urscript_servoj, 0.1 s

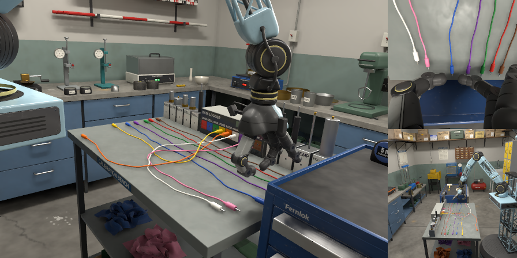R joints 39 36 -1 116 6 25 -34, 524 -379 933, 6 -1 -100, 98 -20 6, 23, tips 0 -24 157, 30 124 158, 0 22 160, -30 123 159. Torso joints 575. Base. Camera -106 -686 1242, 74 61 -29, 65 -76 6
servoj([0.6873, 0.6234, -0.0160, 2.0251, 0.1009, 0.4391, -0.5934])
rq_move(216)
set_thumb([0.000, -0.024, 0.157])
set_index([0.030, 0.124, 0.158])
set_middle([0.000, 0.022, 0.160])
set_ring([-0.030, 0.123, 0.159])
set_torso([0.575])
set_base([0.000, 0.000, 0.0000])

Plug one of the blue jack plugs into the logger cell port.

servoj([0.6874, 0.6287, -0.0147, 2.0244, 0.0991, 0.4348, -0.5965])
set_index([0.030, 0.125, 0.157])
set_ring([-0.030, 0.126, 0.156])
set_base([0.000, 0.000, -0.0001])
